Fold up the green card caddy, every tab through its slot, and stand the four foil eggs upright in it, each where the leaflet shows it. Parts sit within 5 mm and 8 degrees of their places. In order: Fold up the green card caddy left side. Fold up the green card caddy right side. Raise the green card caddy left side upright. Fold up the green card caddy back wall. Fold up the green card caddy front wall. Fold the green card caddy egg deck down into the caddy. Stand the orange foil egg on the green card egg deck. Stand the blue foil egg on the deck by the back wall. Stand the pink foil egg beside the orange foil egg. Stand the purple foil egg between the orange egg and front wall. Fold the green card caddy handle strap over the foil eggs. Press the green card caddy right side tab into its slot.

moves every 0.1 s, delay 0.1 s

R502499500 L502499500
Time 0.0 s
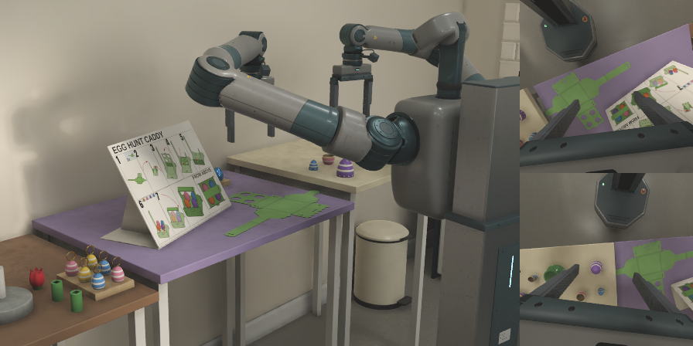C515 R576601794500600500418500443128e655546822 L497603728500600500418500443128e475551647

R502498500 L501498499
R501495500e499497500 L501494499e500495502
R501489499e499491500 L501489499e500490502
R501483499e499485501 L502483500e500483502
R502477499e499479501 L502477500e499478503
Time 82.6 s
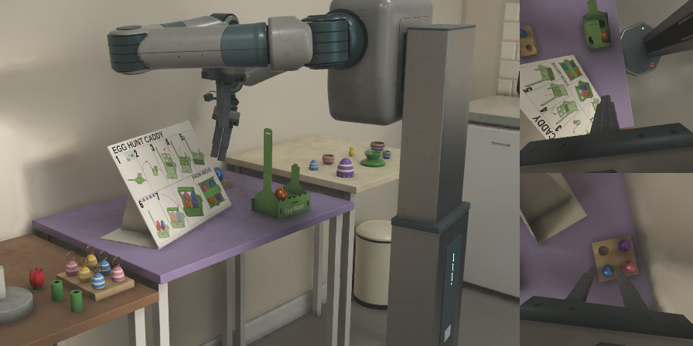C515 R465642823480597489457501590054e558542823 L478591707500600500570500428000e431532637

R500500500501501500500
hold
hold
hold
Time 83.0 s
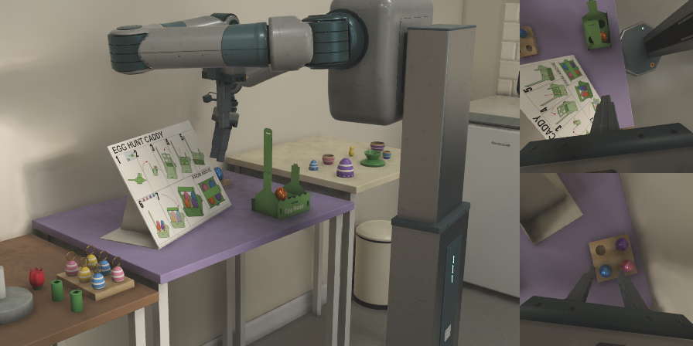C515 R465643824480598491459500591054e557543823 L478590707500600500570500428000e431532637

hold
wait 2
R501508499
R501517499
R501526499
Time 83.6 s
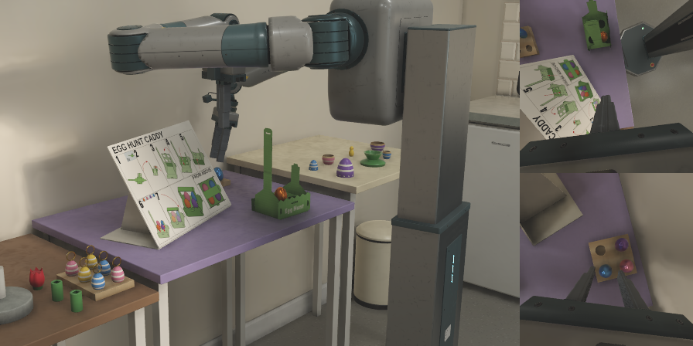C515 R465643824480598491459500591054e557543823 L478590707500600500570500428000e431532637

R501530500
R501530499
R502527499
R501519499
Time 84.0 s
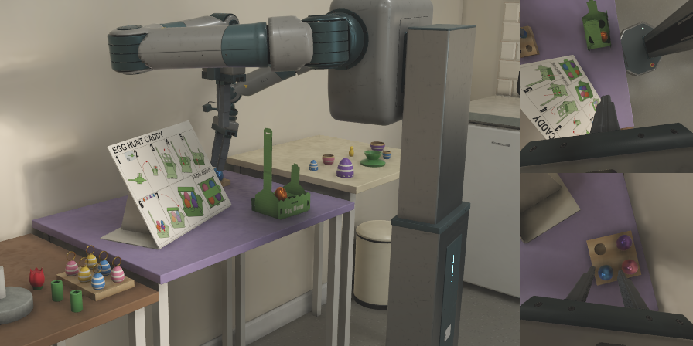C515 R465652824480598491459500591054e555548821 L478590707500600500570500428000e431532637

R501513499
hold
hold
hold
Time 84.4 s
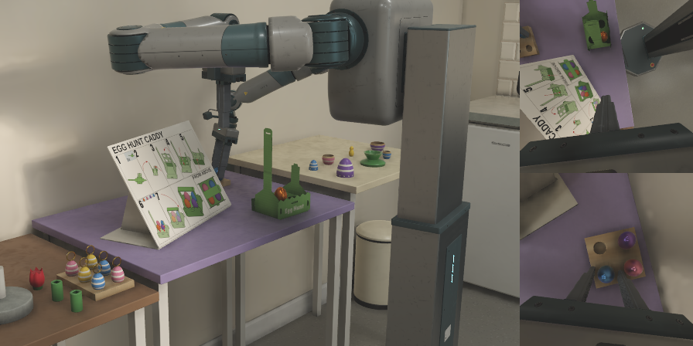C515 R465657824480598491459500591054e554552819 L478590707500600500570500428000e431532637

hold
R501499499500500500483
hold
hold
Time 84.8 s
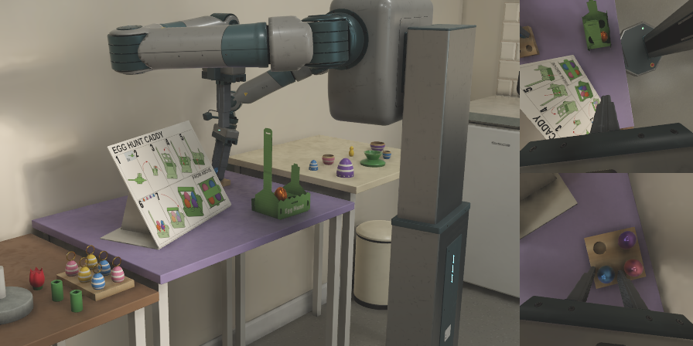C515 R465658824480598491459500591041e554552819 L478590707500600500570500428000e431532637

hold
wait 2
R501490499
R502480499
R503463498e506476508
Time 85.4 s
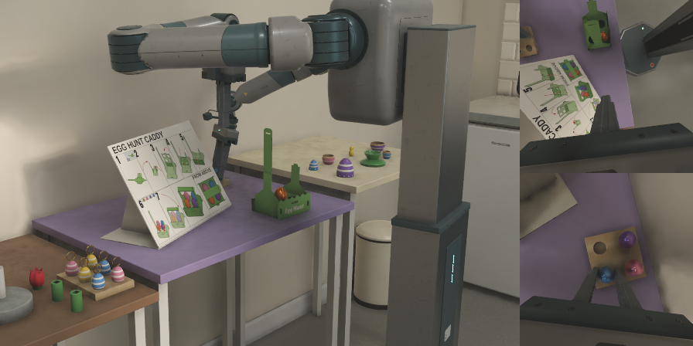C515 R465657824480598491459500591040e554552819 L478590707500600500570500428000e431532637

R505450494e509467511
R511444487
R518446479
R527453468
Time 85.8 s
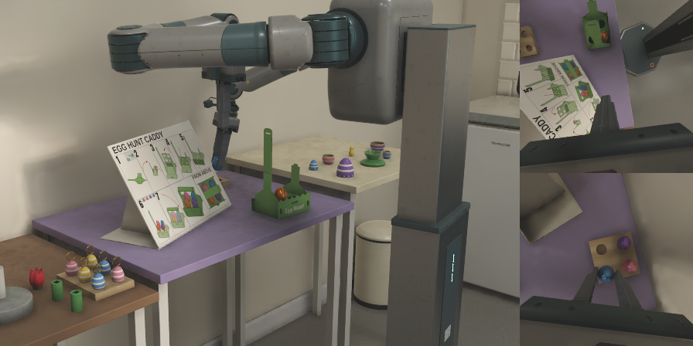C515 R466645823479597491459500591040e558543823 L478590707500600500570500428000e431532637

R534460460
R539469453
R542476450
R544485447e525485509
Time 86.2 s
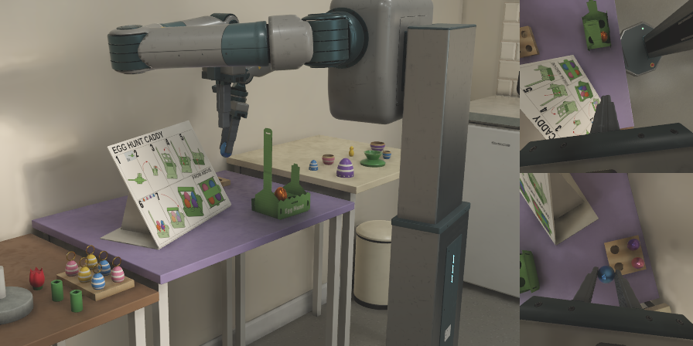C515 R475631812479597491459499591040e567533828 L478591707500600500570500428000e431532637

R545490445e521489507
R546495443e517495505
R547498443e515500504
R547501443e512505503
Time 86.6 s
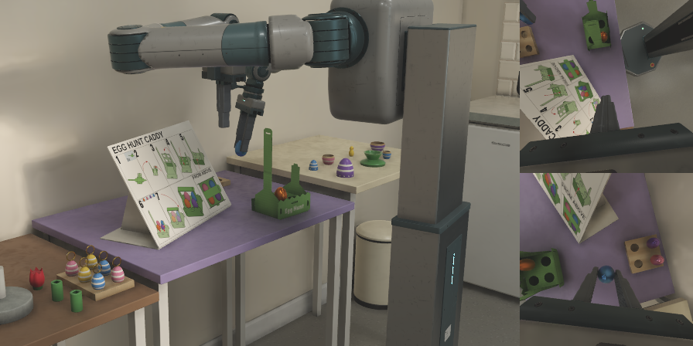C515 R488627796479597492459499591040e575529831 L478590707500600500570500428000e431532637

R548504444e509507502
R547509445499500500500e506512501
R546513447e503516500
R544518450
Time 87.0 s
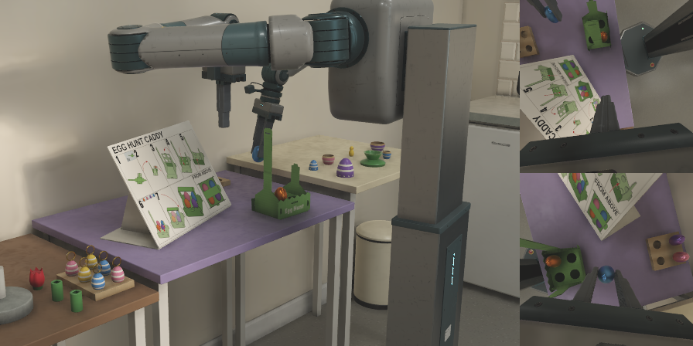C515 R503629778479597491459499591040e579530832 L478590707500600500570500428000e432532637

R541519453
R534517462
R525512472
R515507484
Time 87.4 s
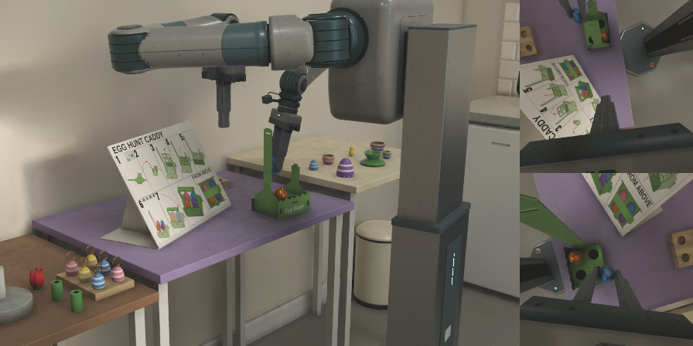C515 R516634764479597491459500591040e579538831 L478590707500600500570500428000e431532637

hold
R503501496
hold
hold
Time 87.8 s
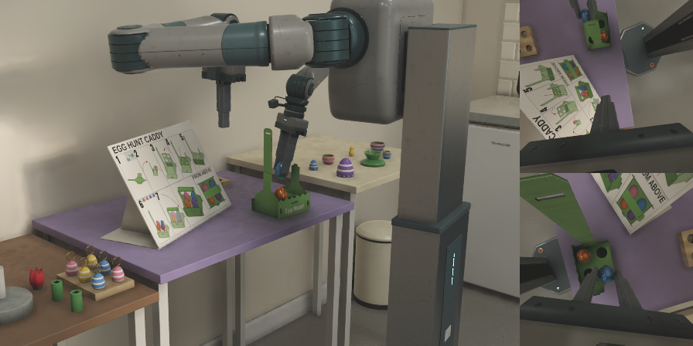C515 R519636760479597491459500591040e579541831 L478590707500600500570500428000e431532637

hold
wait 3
R500508500
R500517500e496507498
R501526500
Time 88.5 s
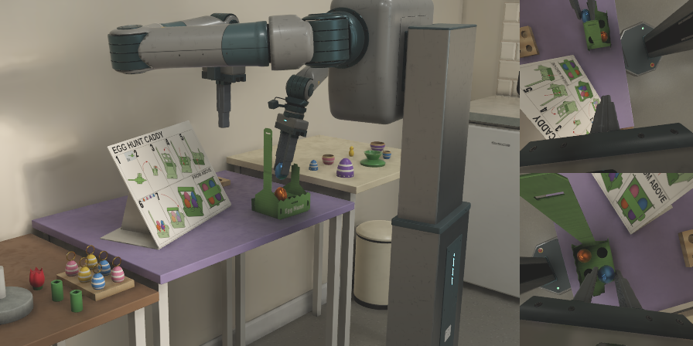C515 R519638760480597491459500591040e579541831 L478590707500600500570500428000e431532637

R500530500
R501530500
R501527499
R501520499
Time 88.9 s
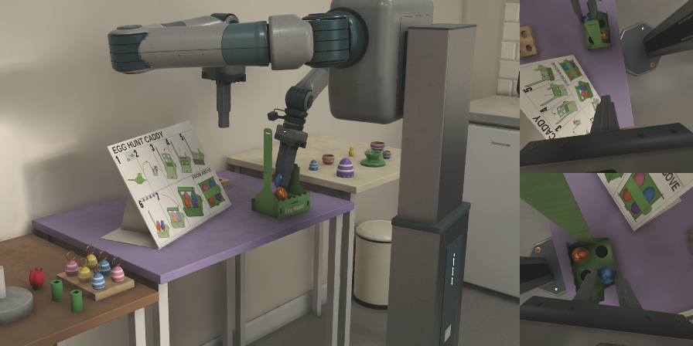C515 R519647760480597491459500591040e578546830 L478590707500600500570500428000e431532637

R501513499
hold
R501502499500500500506
hold
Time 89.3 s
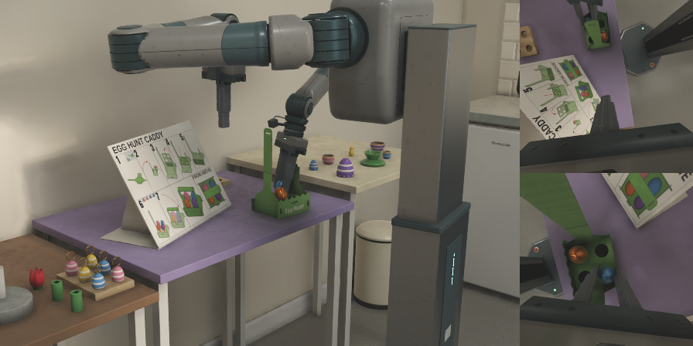C515 R519651760480597491459500591040e578550829 L478590707500600500570500428000e431532637

hold
hold
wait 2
R500491500
R500480500e499486503
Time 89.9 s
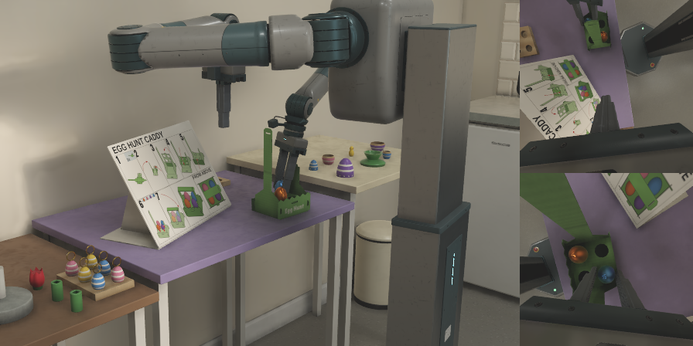C515 R519651760480597490459500591046e578550829 L478590707500600500570500428000e432532637

R498464502e499474505
R496452505500500500508e501464507
R489448513500502501500
R481451522500503502500
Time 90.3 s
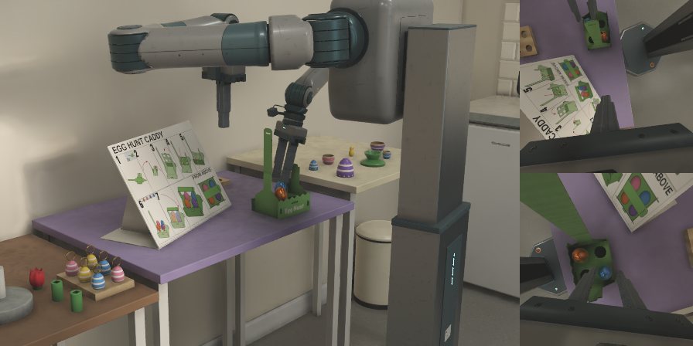C515 R518641762479597491459500591054e579544830 L478590707500600500570500428000e431532637

R470462533500505503500
R462472543499506504500e510475504
R457482549499507504500e507481503
R454488553499508504500e502487501
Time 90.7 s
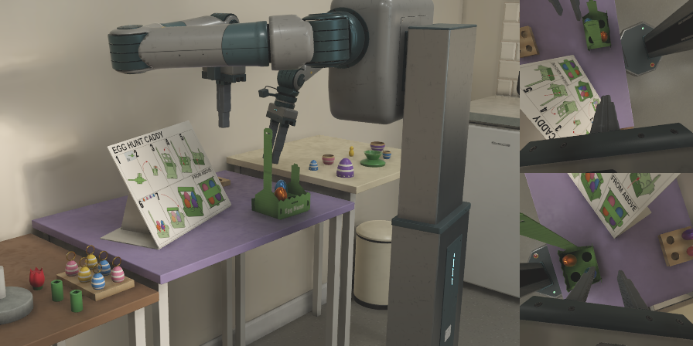C515 R509629772476597491464500593054e582534832 L478590707500600500570500428000e431532637

R453493554499508504500e498493500
R452496555499508505500e495497499
R452497555500508505500e490498498
R451498556500508505500
